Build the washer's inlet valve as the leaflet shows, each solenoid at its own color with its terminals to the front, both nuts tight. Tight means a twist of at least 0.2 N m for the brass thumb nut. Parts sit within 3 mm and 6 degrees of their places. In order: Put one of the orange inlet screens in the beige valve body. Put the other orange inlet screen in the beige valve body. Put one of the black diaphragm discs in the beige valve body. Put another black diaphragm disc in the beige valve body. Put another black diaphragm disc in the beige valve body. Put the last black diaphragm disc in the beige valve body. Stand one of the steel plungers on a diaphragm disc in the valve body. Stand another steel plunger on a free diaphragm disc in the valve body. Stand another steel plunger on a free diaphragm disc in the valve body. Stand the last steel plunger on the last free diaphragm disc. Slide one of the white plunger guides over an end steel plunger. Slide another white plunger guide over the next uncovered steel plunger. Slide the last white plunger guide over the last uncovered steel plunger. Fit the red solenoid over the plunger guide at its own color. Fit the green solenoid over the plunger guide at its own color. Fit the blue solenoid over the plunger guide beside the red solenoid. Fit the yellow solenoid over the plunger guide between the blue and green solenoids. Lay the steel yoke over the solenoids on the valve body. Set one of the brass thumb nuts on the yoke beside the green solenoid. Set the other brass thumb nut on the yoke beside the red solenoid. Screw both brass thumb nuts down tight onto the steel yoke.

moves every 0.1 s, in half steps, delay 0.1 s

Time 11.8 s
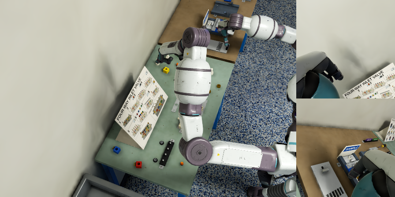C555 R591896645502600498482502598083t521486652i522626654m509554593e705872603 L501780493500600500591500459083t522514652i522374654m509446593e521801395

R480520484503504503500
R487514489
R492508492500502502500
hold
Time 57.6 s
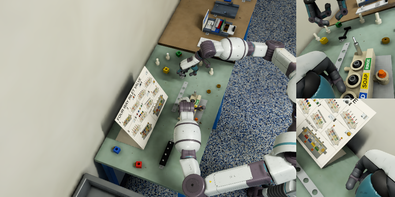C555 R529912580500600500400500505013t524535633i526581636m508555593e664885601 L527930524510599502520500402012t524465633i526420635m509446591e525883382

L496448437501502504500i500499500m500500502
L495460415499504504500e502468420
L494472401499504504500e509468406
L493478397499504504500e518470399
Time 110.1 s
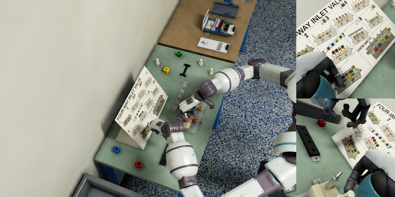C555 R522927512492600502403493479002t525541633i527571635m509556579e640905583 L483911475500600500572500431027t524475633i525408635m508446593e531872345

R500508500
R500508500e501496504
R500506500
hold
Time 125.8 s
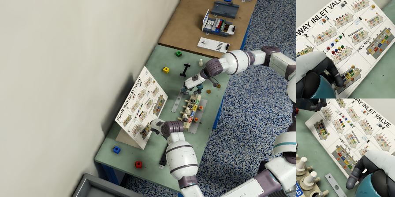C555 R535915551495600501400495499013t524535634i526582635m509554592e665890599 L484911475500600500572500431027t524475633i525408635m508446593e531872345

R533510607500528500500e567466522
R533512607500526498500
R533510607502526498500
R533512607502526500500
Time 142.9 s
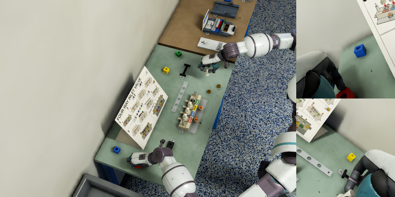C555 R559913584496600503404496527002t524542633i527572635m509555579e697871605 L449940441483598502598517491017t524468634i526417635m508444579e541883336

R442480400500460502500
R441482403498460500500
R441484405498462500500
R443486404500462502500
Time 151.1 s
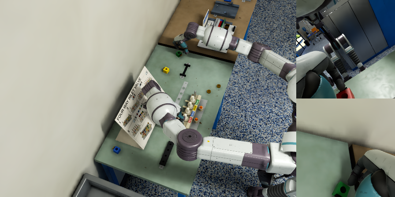C555 R523930654510598485441518579027t524525633i525591635m509554592e639882596 L510908500515599492410517541017t524468633i526417635m508444579e518837420

R498524517 L576506573e511512547
R498508509 L561514560e511514540
L540530538e509520529
L519536518e506522517
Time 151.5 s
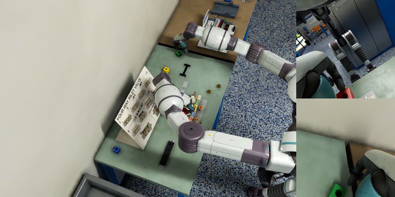C555 R523934657510598486441517579027t524525633i525591635m509554592e637883595 L522910512515599492410517541017t524468633i526417635m508444579e520838428

L505528505e501516506
hold
L500502500
hold
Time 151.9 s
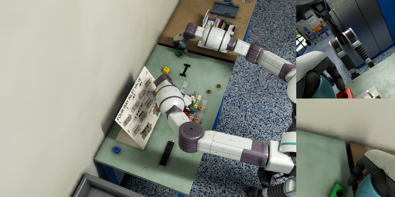C555 R523934656510599487441517579027t524525633i525591635m509554592e638883595 L523915513516598492410517540017t524468633i526417635m508444579e520842430

hold
hold
R496504499 L500502500493502504500
R493510497 L502504502487502507500
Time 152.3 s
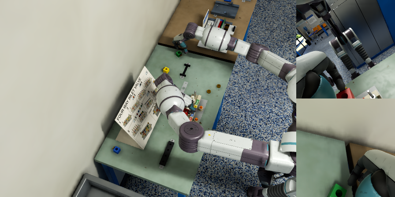C555 R523934656510599487441517579027t524525633i525591635m509554592e637883595 L523915513515598491410517540017t524468633i526417635m508444579e521841431

R491518498 L503504503483502508500
R491522498 L502506502483502508500
R491522496500502500500 L502506502487502505500
R493520497 L500504500495500503500
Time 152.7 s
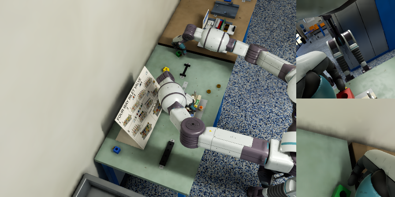C555 R521938656510599486441517579027t524525633i525591635m509554592e635884594 L524916513510598480410517540017t524468633i526417635m508444579e523841437

R496518499 L500504498
R498514498t500501500i500499500 L500504498
R500510498t500504500i500495500 L500506500
R500506500 L500508502e501498504
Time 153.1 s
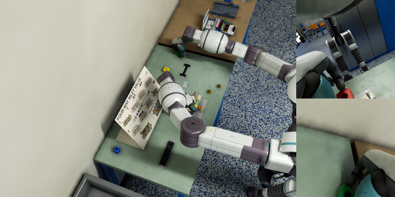C555 R521941655510599486442517579025t524526633i525590635m509554592e634885593 L523917513509598480410517539017t524468633i526417635m508444579e523842437

Rt500504500i500495500 L502512500
Ri500495500 L500516500
Rt500502500i501495500 L500522500
Rt500502500i501495500 L500526500
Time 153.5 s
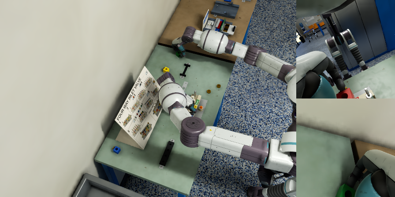C555 R521941656510599486442517579018t524531633i526583635m509554592e634885593 L523920513509598480410517539017t524468633i526417635m508444579e523843437

Rt500503500i501495500 L500528498t501495498
Rt501500500i500499500 L500524500
Rt500502499i500498499m500500498 L500518500
Rt500505498i500496498m500499496 L500512500e503502503
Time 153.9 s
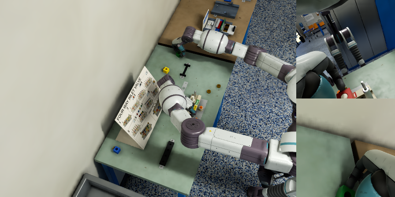C555 R521941656510599486442517579017t524531633i526582635m509554592e634885593 L524925513509597480410517539017t525468633i526417635m508444579e523847438

L500508500e503498503
Rt500506498i501493498m500500496 L500506500e501498504
Rm500500496
Rm500500496
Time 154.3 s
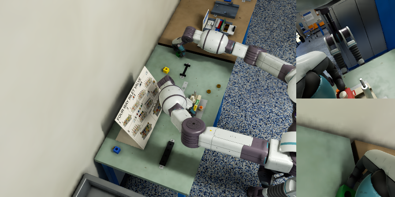C555 R521941655510599486442517579016t524532634i526582636m509554587e634885593 L524926513509598480410517540017t525468633i526417635m508444579e524846438

Rm500500496
hold
R500500500m500500496 Lt500497499i500505499
R502488498 L500502500t500499500i500502500
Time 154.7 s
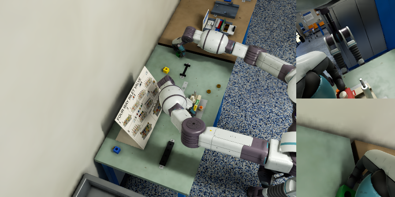C555 R521941655510599486442517579016t524532634i526582636m509554582e634885593 L524926513509598480410517540017t525468633i526417635m508444579e524846438

R502472489 L500500500t500501500i500499500
R503458469500496500500m500501498
R508456445500494500500 Lt500502500i500498500
R513458421500490500500e542502515
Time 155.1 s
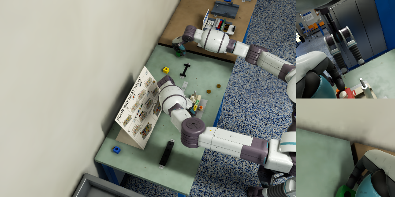C555 R521934649510599487440517578016t524532634i526582636m509555579e639885595 L523926513509597480410517539019t525469633i526416635m508444579e524846438

R513462407498488498500e544504514 Lt500503500i500497500
R514466398498486498500e542506511 Lt500504500i500495500m500501506
R515472394498484498500e537508508 L500498500i499496500m500502509
R513468394500484500500 L498482500m500502509
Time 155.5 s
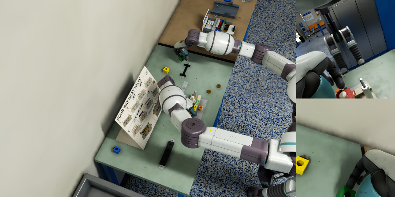C555 R524927629512599488433516572017t524532634i526582636m509555579e648887597 L524926513509597480410517539024t525473633i525411635m508446584e523846438

R515468396500484498500 L498470498t499501500i499499500m500500507
R517472394498484498500 L494464491500498500500t500502500i500498500m500499505
R515470394498484498500 L483462481500494500500
R513470394498486498500 L466472461500484500500t500501500e483480453
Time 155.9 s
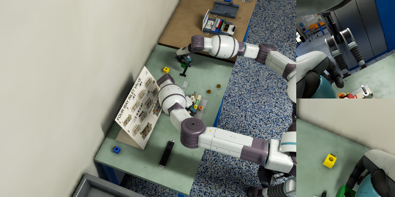C555 R528921608513599491425516564017t524532634i526582636m509555579e653888598 L522919512509598480409516538027t524475633i525409635m508446592e522843435

R513470394500486498500 L450482442502472498500m500500501e477486427
R515472394500484498500 L434492425503454497500e472494398
R514472392500484498500 L428498418504440499500e473502375
R514470392498484498500 L427502414504430499500e478504361
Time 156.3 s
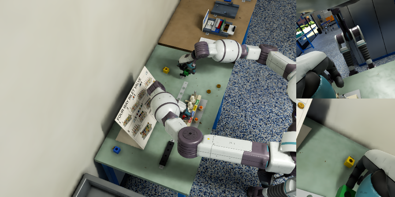C555 R531915586514599493419516556017t524532634i526582636m509555579e653889597 L510917498515598485402516509028t524475633i525409635m508446593e517841416

R514470392498484498500 L429502416504428499500e486504358
R515474394500484500500 L429504416504428501500e494504356
R514480392500484500500 L431504415504430501500e504504355
R513486394500486498500 L429502416504428501500e513500360
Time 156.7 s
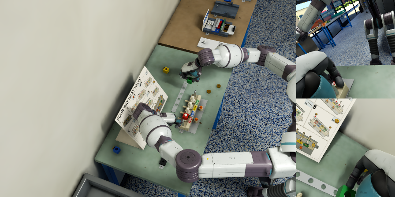C555 R534910564514599495413515547017t524532634i526582636m509555579e650891596 L496918481520598496410516460028t524475633i525409635m508446593e515842387

R512494401500488498500 L428502418504428501500e520498364
R510510418498492498500 L426506420505428503500e526500371
R509526440498494498500 L425508423503428503500e530500380
R505528466 L422502430503430503500e533496394
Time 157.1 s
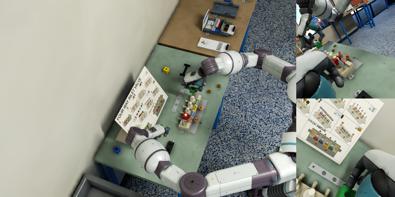C555 R536911547515599495410516541017t524532634i526582636m509555579e645894592 L480918465517598508441517421028t524475633i525409635m508446593e520841361

R503530487 L419504434503430505500e534496406
R502520498 L413506442503428505500e533494419
R500508500 L409502451503428505500e530490434
L406506464501430506500e519488459
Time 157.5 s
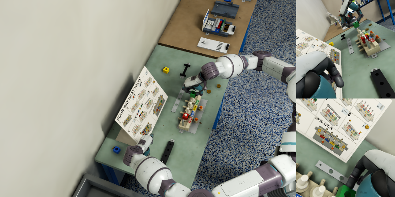C555 R537915545515599495410516540017t524532634i526582636m509555579e646896591 L462919454509598516487517402028t524475633i525409635m508446593e526840345

L403504479499430506500e510480479
L401506498499430506500e498472502
L405508516499430506500e489456525
L411506531499434506500e478440554
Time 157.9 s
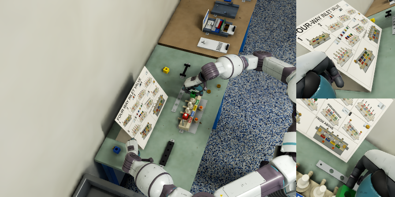C555 R537915545515599495410516540017t524532634i526582636m509555579e646896591 L442921452499599517535516408028t524475633i525409635m508446593e526834345

L419504541497438507500e472420582
L436506535497452507500e474416592
L455504527497468507500e482428582
L469504515497478505500
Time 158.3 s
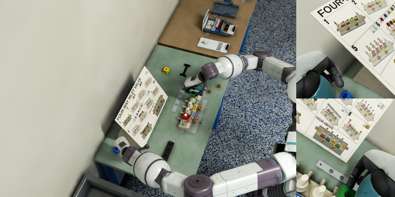C555 R537915545515599495410516540017t524532634i526582636m509555579e646896591 L428922458491599515564517425028t524475633i525409635m508446593e521821360

L474506512498482502500
L474506512498482502500e492462563
L473508515497482503500e492474561
L475508516497482503500e494482553
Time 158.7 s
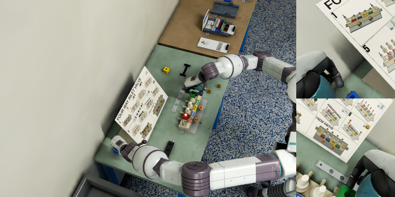C555 R537915545515599495410516540017t524532634i526582636m509555579e646896591 L422923460489599513574517434028t524475633i525409635m508446593e520815372

L469514517498482502500e491502549
L460530522498480502500e487520560
L454542521498480502500e486540557
L467544516498486500500e489548533
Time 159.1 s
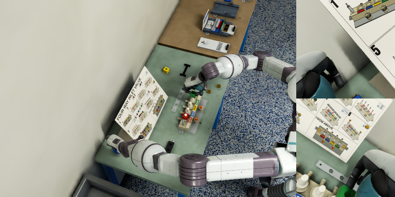C555 R537915545515599495410516540017t524532634i526582636m509555579e646896591 L415929464486599510582517445028t524475633i525409635m508446593e517819382

L481532506e494544508
L494514499500498502500
hold
L500500500
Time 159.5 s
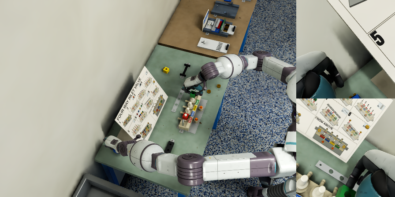C555 R537915545515599495410516540017t524532634i526582636m509555579e646896591 L413933465485598509583517447028t524475633i525409635m508446593e516824383

hold
hold
hold
hold
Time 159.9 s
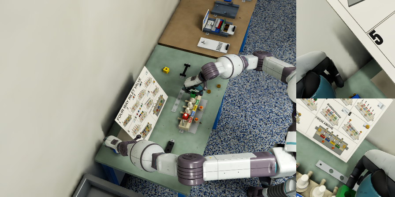C555 R537915545515599495410516540017t524532634i526582636m509555579e646896591 L413933465485598509583517447028t524475633i525409635m508446593e516825383

L502496498
hold
hold
hold
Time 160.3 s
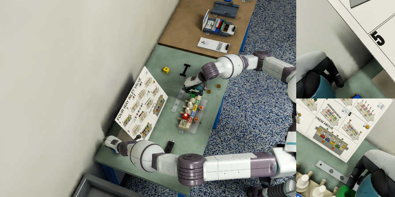C555 R537915545515599495410516540017t524532634i526582636m509555579e646896591 L413932464485598509583518447028t524475633i525409635m508446593e516824382

hold
R498502502498500498500 L500506502
R499506506496502499500 L503510503e499516494
R499508504496502499500 L505518505e498524490
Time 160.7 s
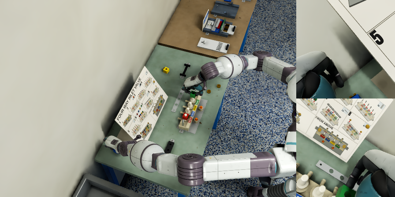C555 R537916545516599493410517541017t524532634i526582636m509555579e646896591 L413933465485598509583518447028t524475633i525409635m508446593e516826382

R498510502 L505520505500498500500e498526490
R498508500 L505522505e499526494
R500508500 L503520503e501526494
R502506500 L502518500e500526492
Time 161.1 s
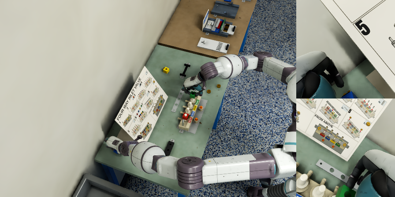C555 R536917546516598492410518541017t524532634i526582636m509555579e647897591 L414937466485598509583517448028t524475633i525409635m508446593e516831381

R502510500 L502518498t500498500i500502500e498526492
R500512500 L498510498t500495500i501505500e500522490
R500516500 L498504500t500495500e500516492
R500520500 Lt500496500i501505500e501510494
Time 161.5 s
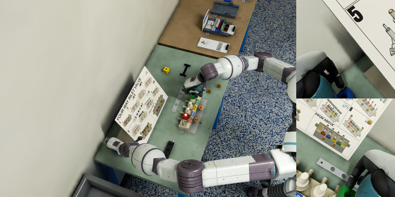C555 R536920546516598492410518541017t524532634i526582636m509555579e648898591 L414940466485598509583517448022t524472633i526413635m508446593e516835379

R500526500 Lt500497500i500505500
R500528498 Li500505500
R500526498 Lt499498500i500505500
R500518500 L500502500t500501499i500501499
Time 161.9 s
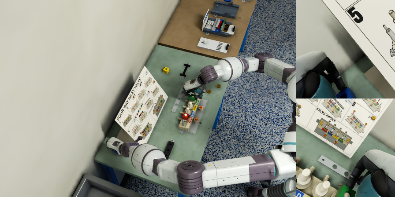C555 R537925545516598492410518541017t524532634i526582636m509555579e649900590 L414940466485598509583518447018t524470634i526418636m508446593e516836378

R500512500 Lt500498498i500503498m500500498
R500508500 Lt501496498i501504498m500501496
R500506500
Lt500495499i501506499m500500496
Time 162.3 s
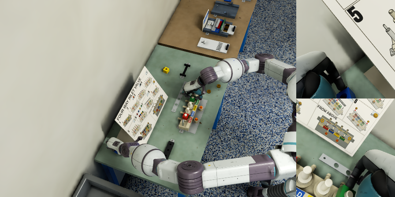C555 R537927545516598492410518541017t524532634i526582636m509555579e650901590 L414940466485598509583518448016t525469633i526417635m508446589e516836378

Li501506498m500500496
Lm500500496
Lm500500496
Rt500504498i501495498m500501500 L500500500
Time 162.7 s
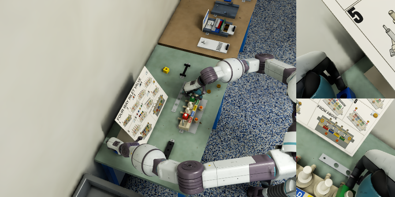C555 R537927545516598492410518541017t524532634i526582636m509555579e650901590 L414940466485598509583518448016t524469634i526417635m509446585e516836378

R500500500t500501499i500498499 L503488497m500500496e501500485
Rt500499500i500501500m500499500 L511472495e506502464
Rm500499500 L534460486m500499497e513504431
Rt500498500i500501500 L561454478e520496409
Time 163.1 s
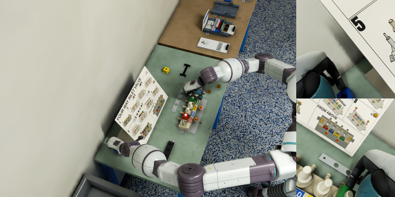C555 R536927546516598492410518541017t524531634i526583636m509555579e650901590 L416937466485598509583517448016t524469634i526418635m509446581e517836375

Ri500502500 L585460468e526490400
Rt500497500i499503500 L599464467m500499499e532486398
Rt500495500i499506500m500500504 L607472465e535488404
R500498500t500497500m500500507 L610480469e536490414
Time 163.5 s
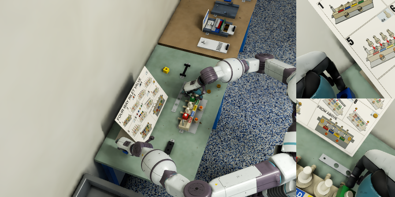C555 R537927545516598492410518541023t524527634i525587636m509554580e650901590 L436928458484598509583518448017t524469634i526418635m508444579e524834350

R500484500m500500507 L607476482
R498472502m500500508 L606474496
R496466509t500499500i500502500m500500507e490482510 L608476514
R490466519500500502500i500502499 L608476531500502498500e510490481
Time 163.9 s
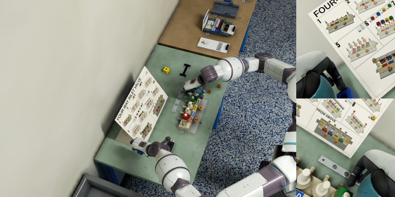C555 R536923546516598492410517541026t524526634i525590636m509554590e649899591 L458923456484598510583518448017t524469634i526418635m508444579e530834337

R480472539501502504500m500500503 L601476547500518498500
R469482562503504505500 L592476553499536496500
R459492579504506509500 L578482552499556496500e499462506
R456498584507506511500 L560486548500566498500e494444520
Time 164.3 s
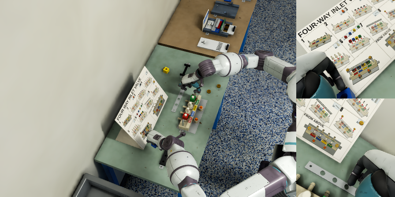C555 R530918557512599494411513543027t524525634i525591635m509554593e649895593 L478918466487598512570518430017t524469634i526418635m508444579e531830336

R465502572506506509500 L541490536500556498500
R475504551504504507500 L526492525500540498500
R480504537503504505500 L519494520502532498500
R483504535503502505500 L519494518502530498500
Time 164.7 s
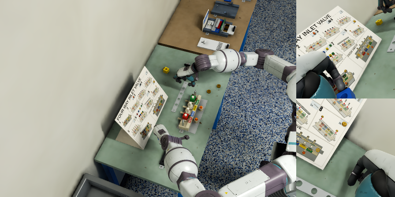C555 R524919570507600496412508547027t524525634i525592635m509554593e649894594 L485916472492598515543517412017t524469634i526418635m508444579e530819341

R483502535503502505500 L519494518500528498500e491446541
R482504537503504505500 L515494519500526498500e492480527
R482504537503504505500 L515496519500528498500e493520506
R481502535503502505500 L517496519500528500500e495558487
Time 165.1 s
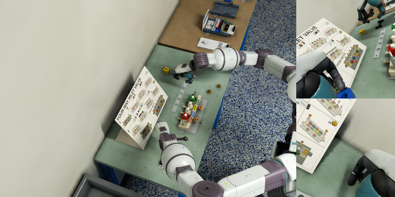C555 R520920577503600498413504549027t524525634i525592635m509554593e649894594 L488915476496599516525517405017t524469634i526418635m508444579e528814346

R481500535503502505500 L518494516500528500500e496570482
R481504533503504505500 L518496514500530500500e494562493
R476502547504504507500 L520492524500538500500e490562509
R465504570507506511500 L531490538500554500500e482570529
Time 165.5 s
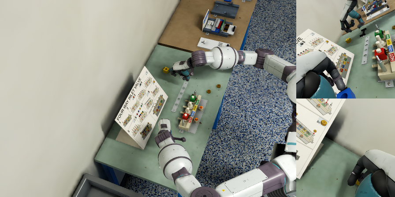C555 R515920585500600500414499550027t524525634i525592635m509554593e648893594 L492913480499599517503517401017t524469634i526418635m508444579e527827344

R457512588507506511500 L538492549500566498500t501495497e474578549
R452516593507508511500 L539486555502572498500e469566573
R452518595507508513500 L540486557502574498500e468548592
R453522591509508514500 L542486556500576500500e467530608
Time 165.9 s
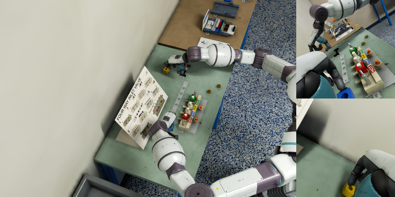C555 R506923604493600505417491555027t524525634i525592635m509554593e645893593 L501911490508598516456518412017t525468633i526417636m508444579e521840358

R458532584509506512500 L544488556498576500500e470520620
R465542570508506508500 L544490558498574500500e474514629
R473542551506504507500 L541488560498574500500e480506636
R484540528 L542494558498574500500e486504643
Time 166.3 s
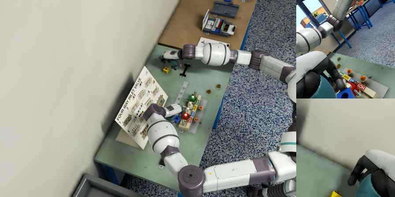C555 R498930619487599510420484557027t524525634i525592635m509554593e640894591 L510908501514598511417518447017t525468633i526417636m508444579e516843382

R494528512 L542494558498574500500e495500647
R498510502 L544492558498574500500e505496649
L546496559497574503500e514494651
L546504559497574503500e522486651
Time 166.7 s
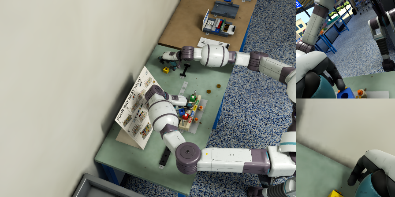C555 R497934621486599510420483557027t524525634i525592635m509554593e640895590 L519907513518598503402518497017t525468633i526417636m508444579e517844411

L544512556497568503500e528486639
L539520553497556503500e531494616
L532530540497538505500e526506588
L518536523497520505500e517514549
